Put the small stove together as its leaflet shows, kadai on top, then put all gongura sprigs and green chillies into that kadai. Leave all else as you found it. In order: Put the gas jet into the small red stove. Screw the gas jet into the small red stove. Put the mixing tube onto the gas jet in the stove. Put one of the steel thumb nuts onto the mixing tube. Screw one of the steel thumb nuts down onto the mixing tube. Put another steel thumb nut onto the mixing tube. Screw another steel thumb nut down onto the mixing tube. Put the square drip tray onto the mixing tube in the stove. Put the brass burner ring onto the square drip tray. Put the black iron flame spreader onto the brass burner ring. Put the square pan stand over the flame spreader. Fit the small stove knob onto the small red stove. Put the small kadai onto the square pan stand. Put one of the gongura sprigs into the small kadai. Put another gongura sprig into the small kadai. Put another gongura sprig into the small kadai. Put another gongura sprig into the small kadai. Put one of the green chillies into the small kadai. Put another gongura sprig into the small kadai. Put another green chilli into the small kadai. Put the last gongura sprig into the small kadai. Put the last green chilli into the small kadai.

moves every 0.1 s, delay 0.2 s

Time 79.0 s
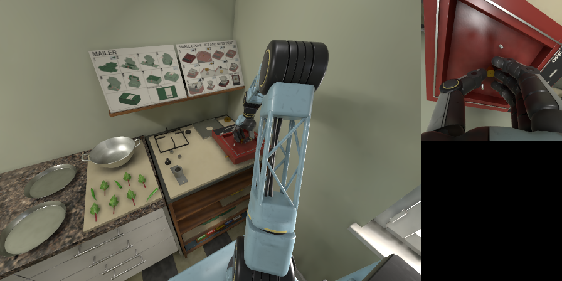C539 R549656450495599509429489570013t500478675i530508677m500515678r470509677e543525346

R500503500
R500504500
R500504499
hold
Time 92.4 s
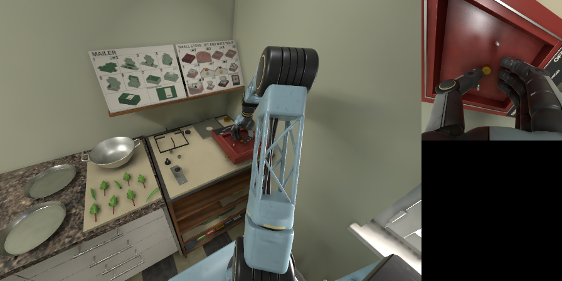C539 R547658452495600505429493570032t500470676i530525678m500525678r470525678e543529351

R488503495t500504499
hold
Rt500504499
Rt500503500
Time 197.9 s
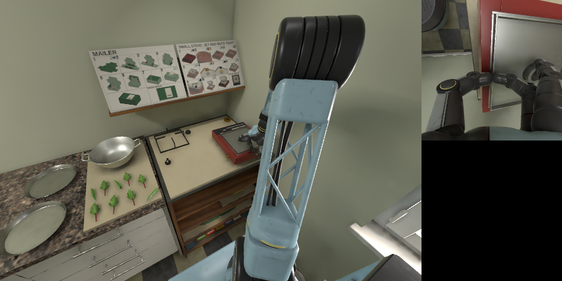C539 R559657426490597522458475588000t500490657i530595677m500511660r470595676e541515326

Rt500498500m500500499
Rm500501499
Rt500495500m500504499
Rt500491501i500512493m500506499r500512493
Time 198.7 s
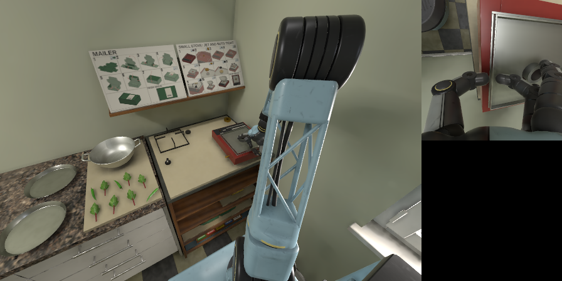C539 R559657426490597522458475588013t500482657i530607670m500518660r470607670e541515326

hold
hold
R499488500t500498502r500501499
R499476500t500499503
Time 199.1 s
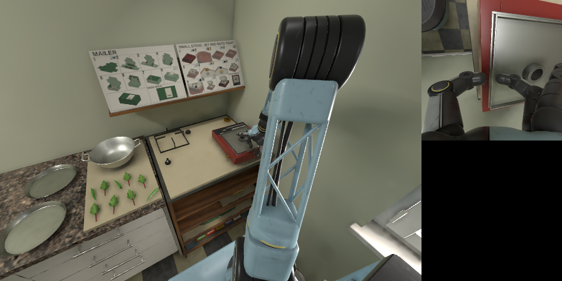C539 R560657426490597522458475588017t500477657i530625657m500518660r470624658e540515326

R499479499t500503501
Rt500504499
Rt500504499
hold
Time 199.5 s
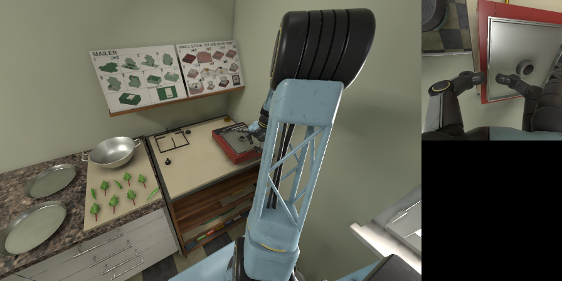C539 R559650426490597523458475587017t500477659i530625657m500518660r470624657e539513322

R500499500t500501500m500500501
Rt500492508m500508508
Rt500471519m500531518
Rt500444520m500549519
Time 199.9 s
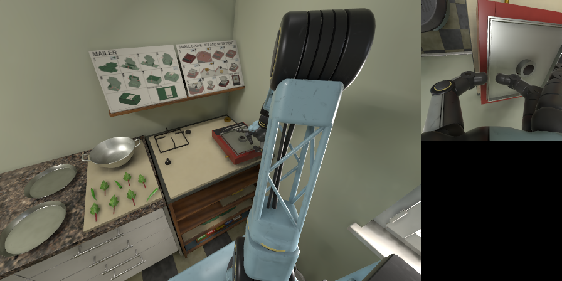C539 R559650426490597522458475588015t500480659i530625657m500518661r470624657e539513322

Rt500439509m500556509
Rt500458500
Rt500479496m500524496
Rt500490497
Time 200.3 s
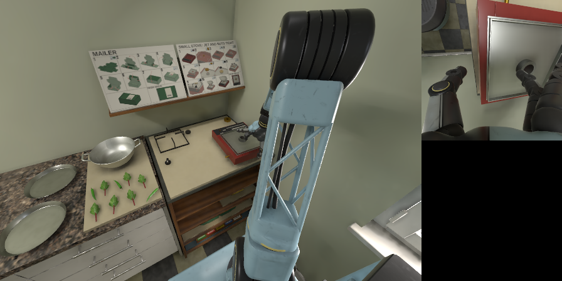C539 R559650426490597522458475588128t500423680i530625657m500574681r470624657e539513322

Rt500494498m500506499
R500498501t500498499m500498500
R498488509501497499500t500504499m500493500
R495477519502494498500t500507500m500490500
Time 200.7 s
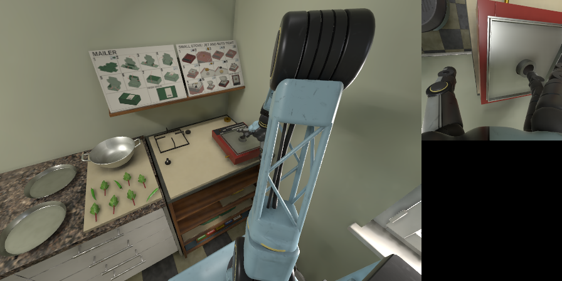C539 R559650426490597522458475588152t500409676i530625657m500590678r470624657e539513322

R491471531504490497500t500509499m500491499
R489473540505487496500t500510500m500491500
R487479547506484495500t500509500m500490500
R486485549507482494500t500508500m500490500
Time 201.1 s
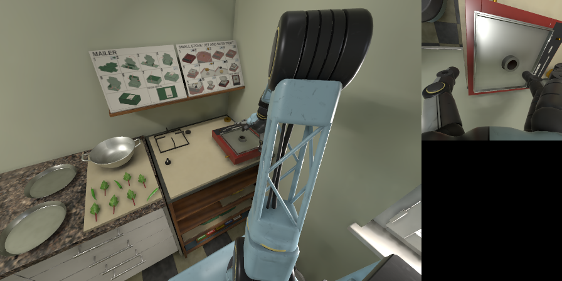C539 R557641435490596525448474582137t500417676i530625657m500578678r470624657e539513322

R487492551508481493500t500507500m500489500
R487497552509480492500t500507500m500489500
R487500552509480492500t500507499m500489500
R486501551508480491500t500507499m500489500
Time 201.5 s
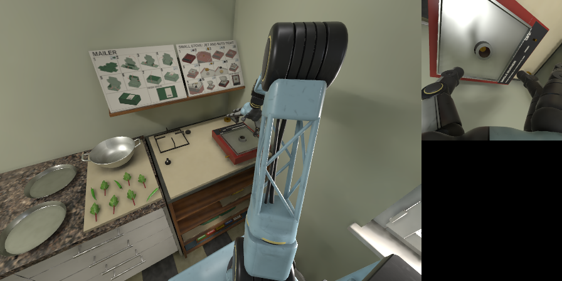C539 R552635454491595531430473565117t500426676i530625657m500567678r470624657e539517331

R486503551508481491500t500508499m500489500
R486506552508483492500t500509500m500490500
R487510551508485492500t500509500m500495500
R488514550507487493500t500510500m500496500
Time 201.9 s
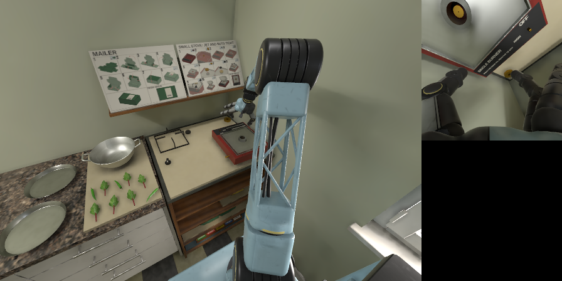C539 R545636478493592539409478536092t500436676i530625657m500551678r470624657e540524344

R487520548505488494500t500510500
R488524548505490495500t500509500
R489527547505492495500t500501500m500494499r500499501
R489527545505493495500t500508499i500497503m500483497r500495505
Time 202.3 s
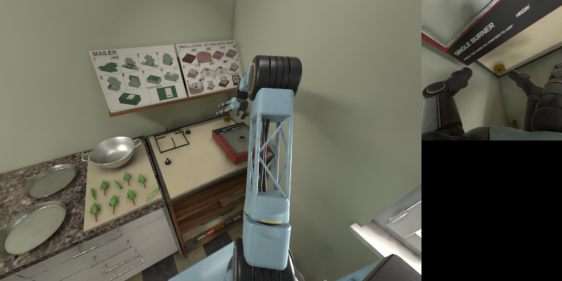C539 R540642499494590544403485516077t500446676i530625657m500547678r470624657e540535359

R488528545504493495500t500502500i500500499m500501500r500501500
R489527544504493496500t500503500i500501499
R491524539504494496500
R492519531503495497500
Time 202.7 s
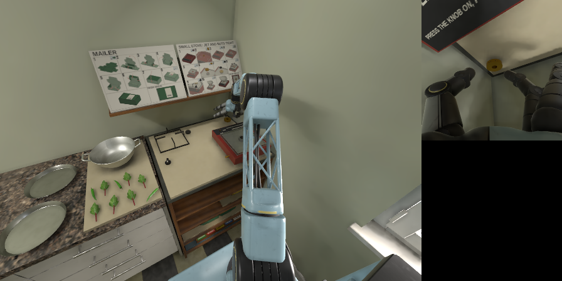C539 R535653518495588547401491505065t500451676i530623659m500540677r470623658e538550375

R495511517
hold
hold
R500499499501500500500
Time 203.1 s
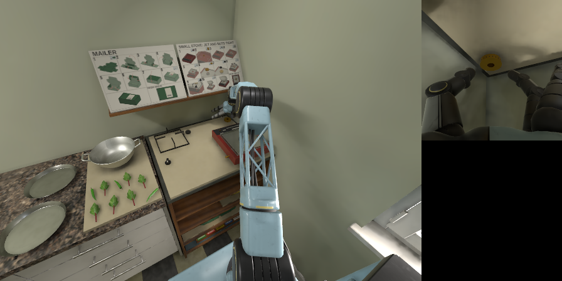C539 R532660529495587549400495499070t500452676i530625657m500546678r470624658e537564384

R499502501
R499509504
R499517507501500500500
R500520507
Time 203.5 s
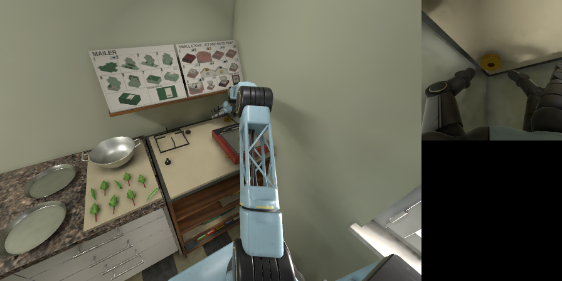C539 R532660529495587550400495499070t500452676i530625657m500546678r470624658e537564385

R500516505
R500512504
R499511505
R499507503
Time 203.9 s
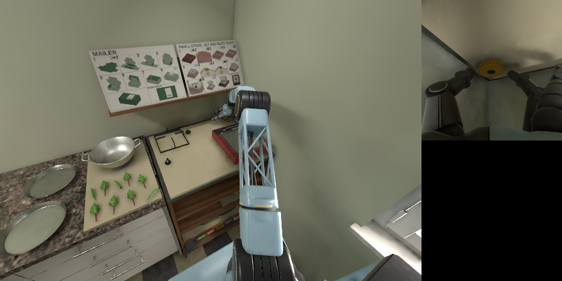C539 R532667532495586550400495499070t500452676i530625657m500546678r470624658e537569388

hold
hold
Rt500502500m500498500
Rt500505500m500495500
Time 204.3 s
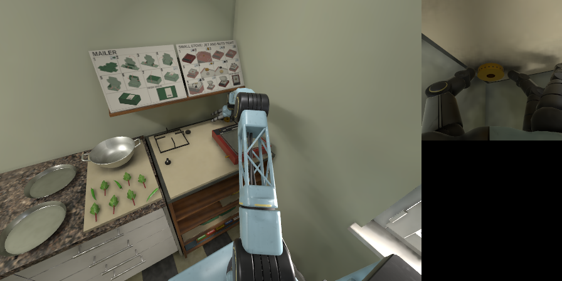C539 R532670533495586551400495499070t500452676i530625657m500546678r470624658e537571389

R500500500t500508500m500492500
R500500500t500500501m500490500
Rt500499500m500489500
Rt500506499i500498502m500494499r500499500
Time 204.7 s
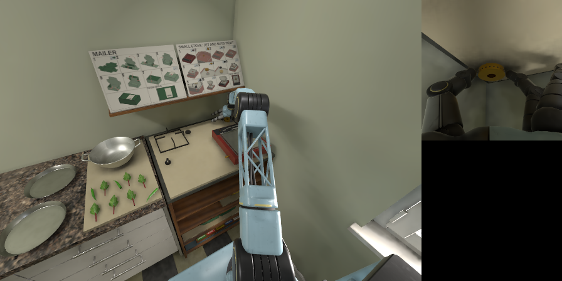C539 R532670533495586551400495499062t500454676i530625657m500540678r470624658e537571389

Rt500516497i500495505m500485496r500497503
Rt500525494i500493506m500473490r500494505
Rt500526494i500492507m500472490r500493506
Rt500529493i500492506m500469489r500492506
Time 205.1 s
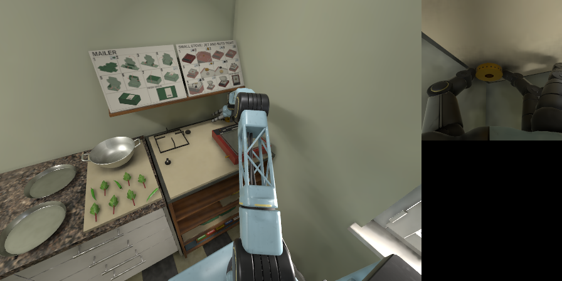C539 R532670533495586551400495499052t500456676i530622660m500531677r470620661e537571389

Ri500492506r500492506
Ri500492506r500493505
Ri500492505
Ri500495503
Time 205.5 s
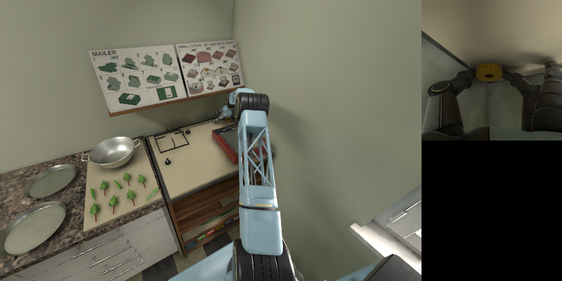C539 R532670533495586551400495499050t500457676i530612667m500530676r470611668e537571389

hold
R497498499i500496502
R497493494500501500500
R498486487i500495503
R499475477500502500500i500495503e494469482
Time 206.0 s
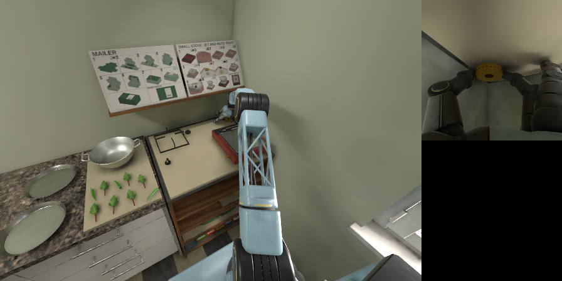C539 R532670533495586551400495499050t500457676i530606671m500530676r470608670e537571389

R504466471500503500500e494460475
R506460465499503500500t500526493m500467487
R506455460499503500500
R507452456499504500500
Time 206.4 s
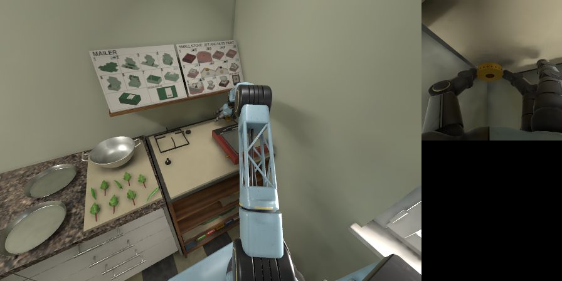C539 R533662525497586551400495501049t500458676i530600674m500531677r470608670e536559382

R506453453499505500500
R507458450498506500500
R508464446498508500500
R509475443498510499500
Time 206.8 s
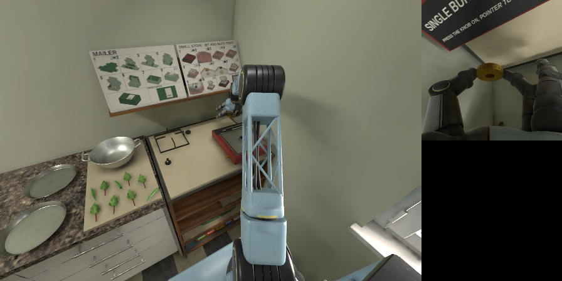C539 R535646510499586551400495506049t500458676i530600675m500531677r470608670e535539365

R510486442499512499500
R509497448499511499500
R508504456499509499500
R507508465499507499500
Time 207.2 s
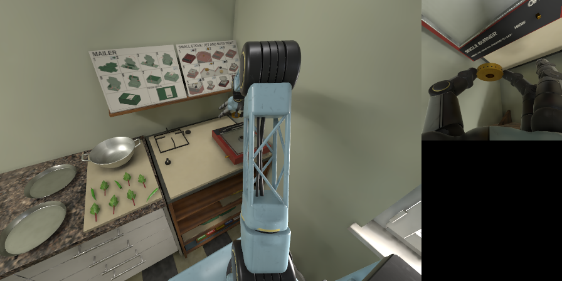C539 R540633484506586550402495520049t500458676i530599675m500531677r470608670e530524345

R505509471499506500500
R505509475499505500500
R504511476499504499500
R504512477499504499500
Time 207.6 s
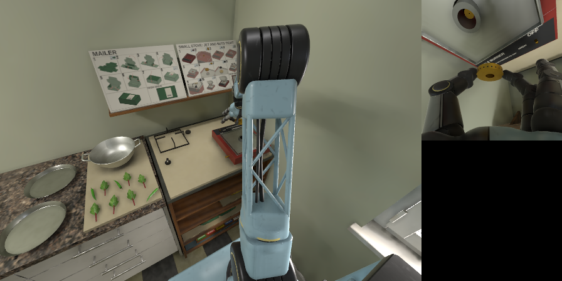C539 R543635470512586550405496530049t500458676i530599675m500531677r470608670e526518334

R504514477500504500500
R504514478500504500500
R505514478500503499500
R503514479500503499500
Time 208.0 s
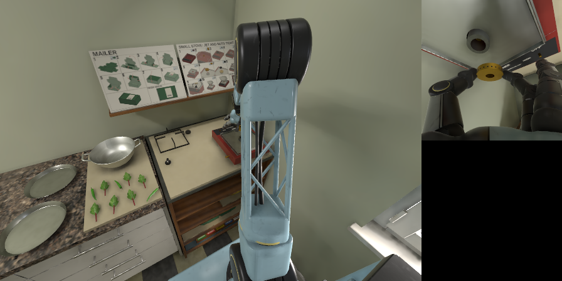C539 R545640459515586549407496536049t500458676i530599675m500531677r470608670e524516330

R503513482
R502508489499502500500
R501502496
hold
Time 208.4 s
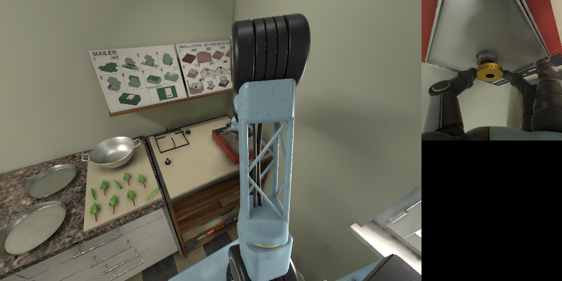C539 R546646451518586548408496540049t500458676i530599675m500531677r470608670e522515327

hold
hold
R501500500500499501500
R502500500
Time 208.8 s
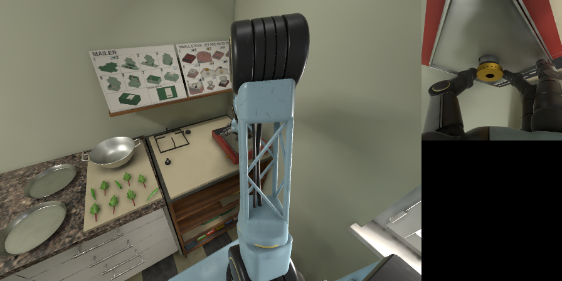C539 R547647449518586547409497541049t500458676i530599675m500531677r470608670e521515327

R502500500
R500501500
R500502500
R501503499
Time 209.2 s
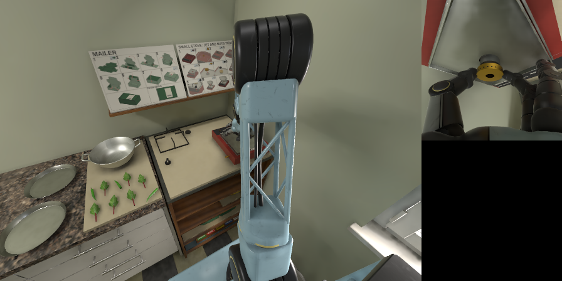C539 R547648449517586548409496540049t500458676i530599675m500531677r470608670e523515327

R500504499
R499504499
R500503500
R500503500
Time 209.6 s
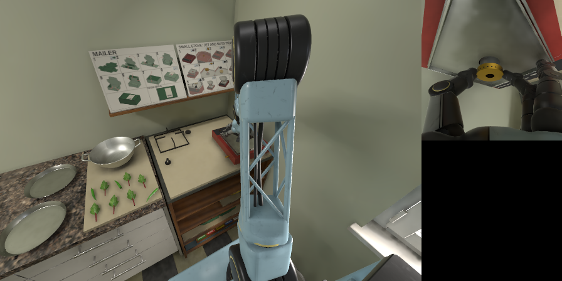C539 R547649449517586548409496540049t500458676i530599675m500531677r470608670e523515328

hold
R500499500
hold
hold
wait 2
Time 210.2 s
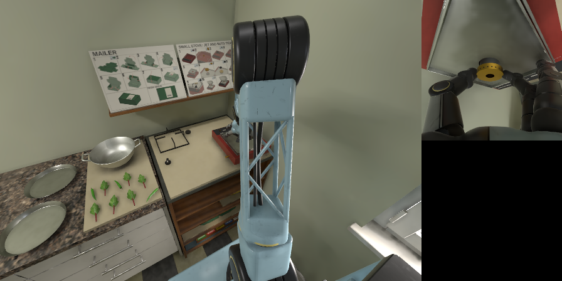C539 R547650449517586548409496540049t500458676i530599675m500531677r470608670e523516329

hold
Rt500525494m500468488
R500500499t500512498m500484496
Rt500499500m500499500
Rm500501500
Rt500499500
hold
Rt500499500m500500499
Rt500495500i500503498m500505500r500502499
Rt500493499i500514491m500511500r500509493
Rt500495500i500515490r500508494
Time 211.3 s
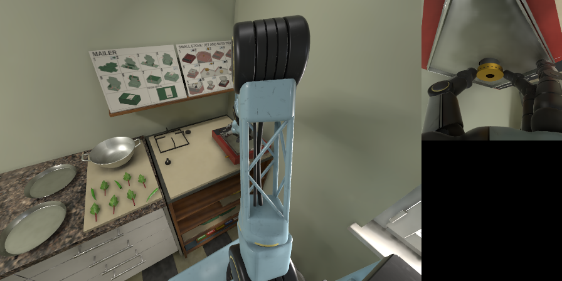C539 R547650449517586548409496540054t500456676i530599675m500534677r470608670e523516329

Rt500499500i500516489m500505501
Rt500502500i500513490r500513489
Rt500503500i500509492r500512490
Rt500503500i500506495
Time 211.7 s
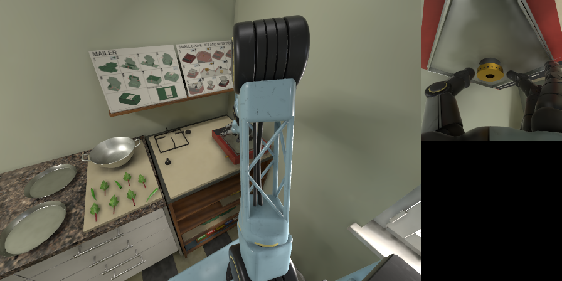C539 R547650449517586548409496540070t500451676i530614665m500544678r470612667e523516329

Rr500508493
Rt500501500m500499500r500505496
R497492501500500501500t500503500m500496500
R492480503t500505500m500495500
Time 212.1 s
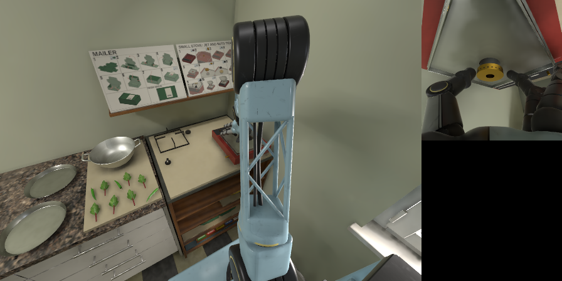C539 R547650449517586548409496540067t500453676i530624657m500544678r470621660e523516329

R480476507500499501500t500501500m500495500
R462482512t500505499i500498502m500493498r500498501
R449491517500499501500t500507499i500496503m500490498r500496503
R444496519500499502500t500508499i500496504m500491498r500493506
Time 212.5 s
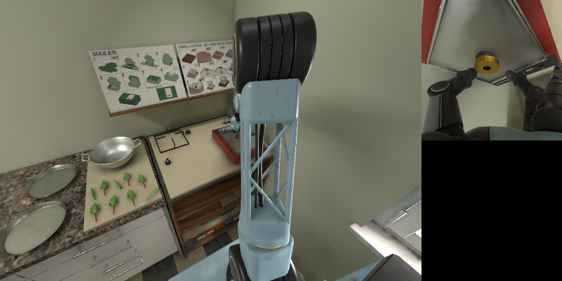C539 R543644450516586548408495540060t500456676i530625657m500539678r470625657e522514326

R444498519501498502500t500501500i500502498m500503501r500503498
R444500519t500499501
R442500518501498502500
R442500518r500501499
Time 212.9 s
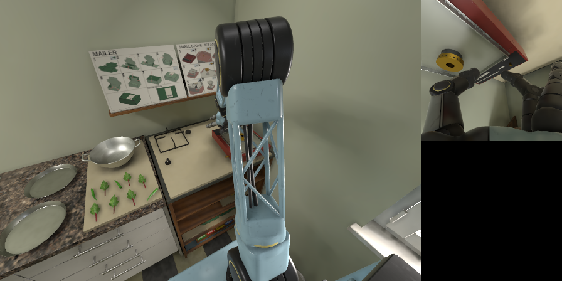C539 R521641458513587548408493538046t500462675i530622660m500531677r470621660e514516328

R444501519501499502500
R443503520501498502500m500501500
R445507520501498502500
R448510521501498502500
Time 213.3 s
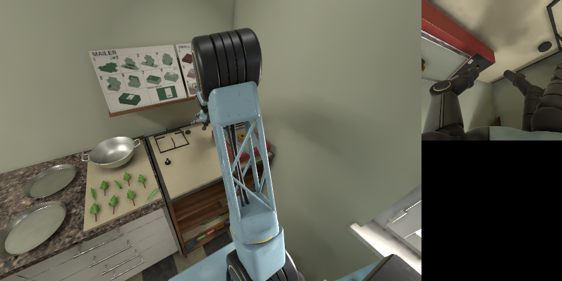C539 R497641465510587549407490537053t500460676i530625657m500537678r470625657e504521334

R451516522
R454520523501499501500
R459524523501499502500
R462525522
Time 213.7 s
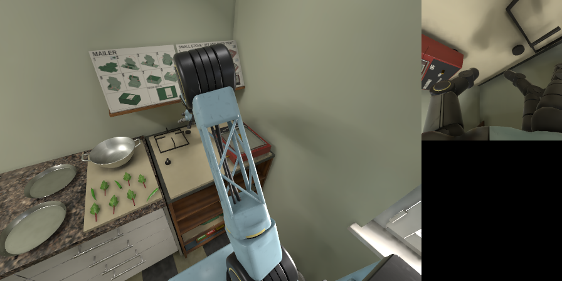C539 R475645474508586550407488535054t500460676i530625657m500537678r470625657e494529342

R469523519501499501500
R474520516
R484513510501499501500
hold
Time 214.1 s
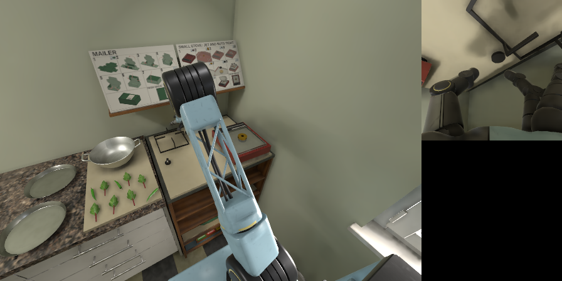C539 R460654482506587550407487534054t500460676i530625657m500537678r470625657e484540352

hold
R501498500
hold
R501506503501500500500
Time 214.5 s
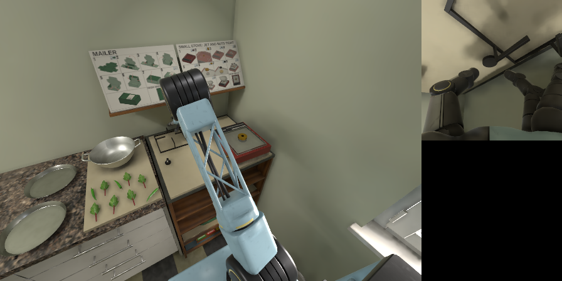C539 R454659486505586550407486533054t500460676i530625657m500537678r470625657e482543355

R502515506
R502520508
R502518507
R501513505501499500500
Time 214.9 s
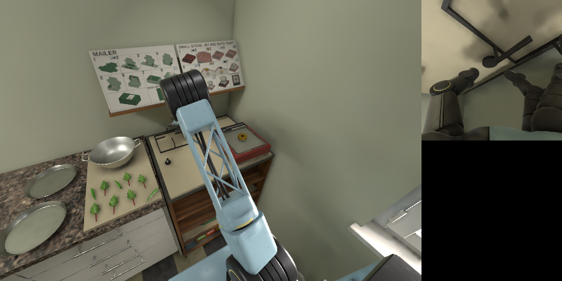C539 R455661487505586551407486533054t500460676i530625657m500537678r470625657e481545356

R501512504
R501510503
R500505502
hold
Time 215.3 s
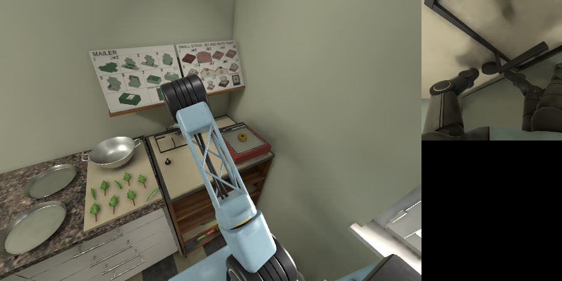C539 R455668489505586552406486532054t500460676i530625657m500537678r470625657e480549359

hold
Rt500504500m500496500
Rt500507500m500493500
Rt500511500m500490500
